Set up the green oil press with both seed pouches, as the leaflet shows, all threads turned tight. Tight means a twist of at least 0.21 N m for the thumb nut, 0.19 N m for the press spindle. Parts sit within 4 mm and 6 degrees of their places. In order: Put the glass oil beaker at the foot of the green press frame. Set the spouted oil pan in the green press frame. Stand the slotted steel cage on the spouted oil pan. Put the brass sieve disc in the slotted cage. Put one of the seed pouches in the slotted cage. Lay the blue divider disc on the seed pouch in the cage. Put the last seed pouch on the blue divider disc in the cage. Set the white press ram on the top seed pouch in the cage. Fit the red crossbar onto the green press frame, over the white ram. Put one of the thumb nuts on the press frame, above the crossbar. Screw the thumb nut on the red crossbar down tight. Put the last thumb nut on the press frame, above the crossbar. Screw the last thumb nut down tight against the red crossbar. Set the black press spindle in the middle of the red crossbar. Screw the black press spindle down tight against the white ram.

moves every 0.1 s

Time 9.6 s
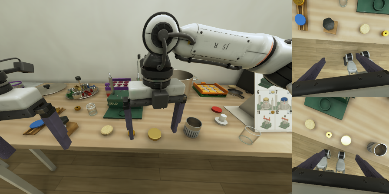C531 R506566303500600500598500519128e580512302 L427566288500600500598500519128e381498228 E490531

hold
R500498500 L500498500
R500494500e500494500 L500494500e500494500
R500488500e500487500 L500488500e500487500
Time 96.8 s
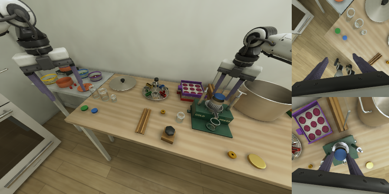C541 R597584347500600500571500429050e618526275 L417568330500600500581500559103e381514265 E500541

R500509500
R500507500
R500506500
R500504500500500500510
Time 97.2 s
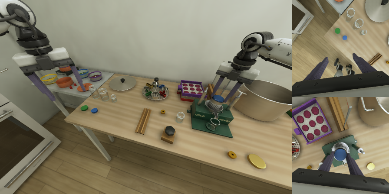C541 R597588347500600500570500429050e619528275 L417568330500600500581500559103e381514265 E500541

R500502500500500500507
hold
hold
hold
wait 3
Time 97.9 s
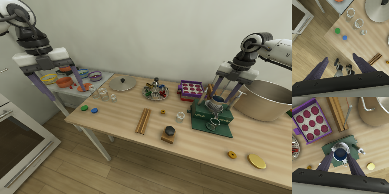C541 R597588347500600500570500429057e619528275 L417568330500600500581500559103e381514265 E500541

R500490500
R501479500
R505470499
R510466497500499500500
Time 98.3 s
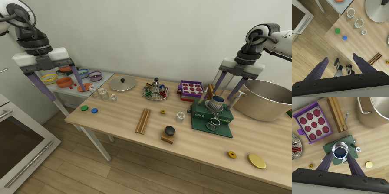C541 R598580347500600500570500429057e618525275 L417568330500600500581500559103e381514265 E500541

R515461496500498500500
R518459495499498500500e496480498
R518461495499498500500e495480498
R517464495500498499500e496485499
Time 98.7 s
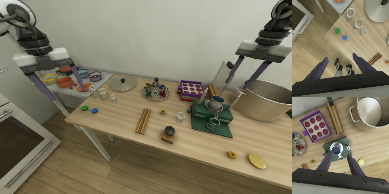C541 R605563345499600500573501431057e617518274 L417568330500600500581500559103e381514265 E500541

R516469496500498499500
R514473496
R512478497500499500500e494485499
R509483498e494486499
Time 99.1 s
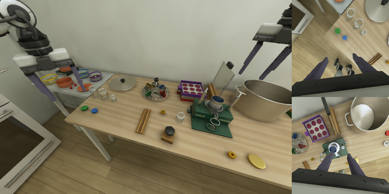C541 R612551343500600500574500433057e615512274 L417569330500600500581500559103e380514265 E500541

R505490499
hold
hold
hold
hold
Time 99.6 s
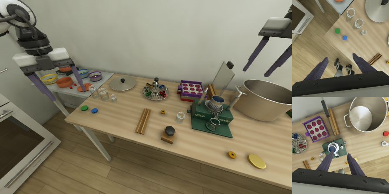C541 R613548343500600500574500433057e614510274 L417568330500600500581500559103e380514265 E500541

B500500497
B500500491
B500500484
B500500478
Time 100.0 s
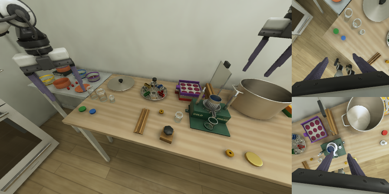C541 R613548343500600500574500433057e614510274 L417568330500600500581500559103e381514265 E500541

R501500499 L501500500 B500500473
B500500467
B500500461
B500500455
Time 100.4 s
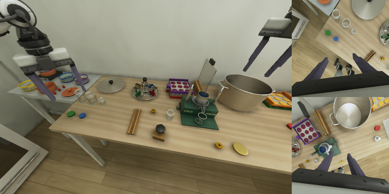C541 R613548343500600500574500433057e615510272 L417568330500600500581500559103e382514268 E500541

B500500450
R501500500 L501500501 B500500446
B500500441
B500500436
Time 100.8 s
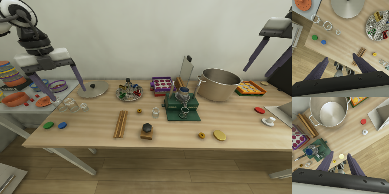C541 R613548343500600500574500433057e614510273 L417569330500600500581500559103e381514266 E500541

R500500499 B500500432
B500500429
R501500499 B500500427
B500500424
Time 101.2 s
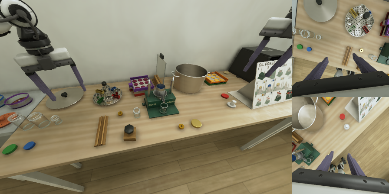C541 R613548342500600500574500433057e614510273 L417568330500600500581500559103e381514266 E500541

B500500421
B500500419
B500500418
B500500417
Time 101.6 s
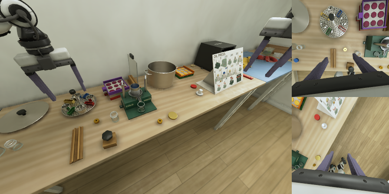C541 R613548342500600500574500433057e614510273 L417568330500600500581500559103e381514266 E500541

B500500417
B500500417
B500500417
B500500418
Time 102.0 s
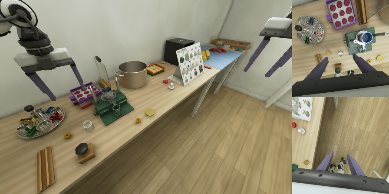C541 R613548342500600500574500433057e614510273 L417568330500600500581500559103e381514266 E500541

B500500420
B500500423
B500500425
B500500427
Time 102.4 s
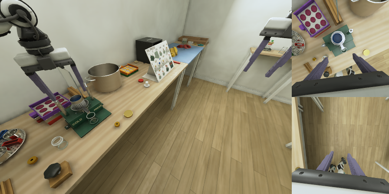C541 R613548342500600500574501433057e614510273 L417568330500600500581500559103e381514266 E500541

B500500430
B500500435
R499500500 B500500439
B500500443
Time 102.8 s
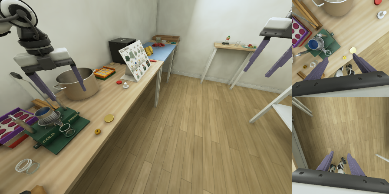C541 R613548342500600500574501433057e614510273 L417568330500600500581500559103e381514266 E500541

B500500447
B500500453
B500500458
R499500501 L499500500 B500500464
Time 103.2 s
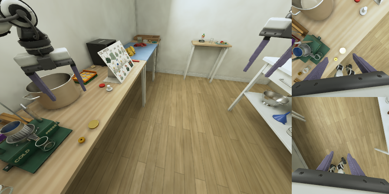C541 R613548342500600500574501433057e614510273 L417568330500600500581500559103e381514266 E500541

B500500469
L499500499 B500500475
B500500481
B500500488
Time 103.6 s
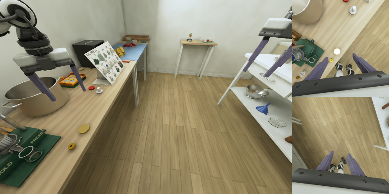C541 R613548343500600500574500433057e614510273 L417568330500600500581500559103e380514266 E500541

R499500501 L499500500 B500500494
B502500499
R499500500 B506500500
B512500500
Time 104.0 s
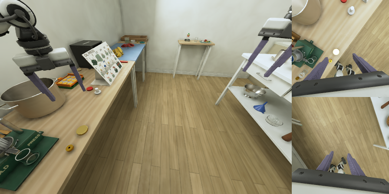C541 R613548343500600500574500433057e614510274 L417568330500600500581500559103e381514266 E500541

B519500500
B525500500
B531500500
R500500501 B537500500
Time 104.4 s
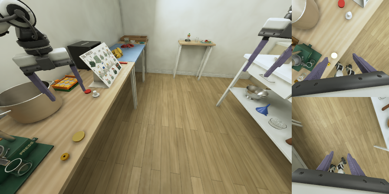C541 R613548343500600500574500433057e614510274 L417568330500600500581500559103e380514266 E500541

B542500500
B546500500
B551500500
B555500500
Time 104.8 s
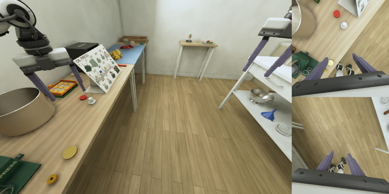C541 R613548343500600500574500433057e614510274 L417568330500600500581500559103e380514266 E500541

B559500500
B562500500
B565500500
B568500500
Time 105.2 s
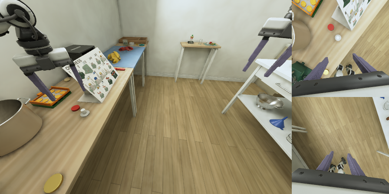C541 R613548343500600500574500433057e614510274 L417568330500600500581500559103e380514266 E500541

B570500500
B571500500
B571500500
B571500500
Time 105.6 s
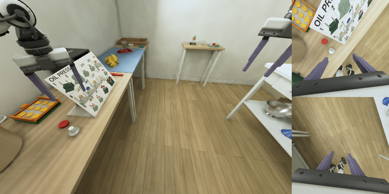C541 R613548343500600500574500433057e614510274 L417568330500600500581500559103e380514265 E500541

B571500500
B571500500
B570500500
B567500500
